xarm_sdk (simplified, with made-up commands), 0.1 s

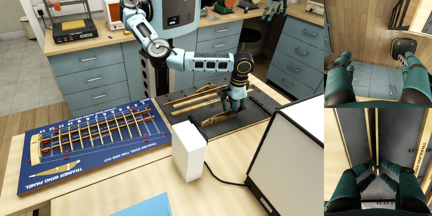R 560 -52 901, 0 0 -100, -97 23 -1, 11, tips 19 -14 131, 19 14 131, -19 14 131, -19 -13 131. L 303 507 1110, 0 0 -100, 0 -100 0, 112, tips 19 66 131, 19 -66 131, -19 -66 131, -19 66 131. Base. Camera 946 -637 1482, -64 40 -66, 55 83 -3
right.set_servo_cartesian([560.2, -52.1, 901.0, -179.7, -0.1, -103.3])
right.set_gripper_position(86)
right.move_thumb(18.6, -13.7, 131.1)
right.move_index(18.6, 13.8, 131.1)
right.move_middle(-18.6, 13.7, 130.9)
right.move_ring(-18.6, -13.2, 131.1)
left.set_servo_cartesian([303.3, 506.6, 1110.3, 179.9, 0.1, 0.0])
left.set_gripper_position(850)
left.move_thumb(18.6, 66.1, 131.0)
left.move_index(18.6, -66.1, 131.0)
left.move_middle(-18.6, -66.1, 131.0)
left.move_ring(-18.6, 66.1, 131.0)
base.move(0.0, 0.0, 0.0)

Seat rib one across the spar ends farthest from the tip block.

right.set_servo_cartesian([560.2, -51.8, 901.0, -179.7, -0.1, -103.3])
right.set_gripper_position(10)
right.move_thumb(18.6, -8.8, 131.1)
right.move_index(18.6, 8.9, 131.1)
right.move_middle(-18.6, 8.8, 130.9)
right.move_ring(-18.6, -8.3, 131.1)
left.set_servo_cartesian([303.2, 506.3, 1110.5, 179.9, 0.1, 0.0])
base.move(0.0, 0.2, 0.0)
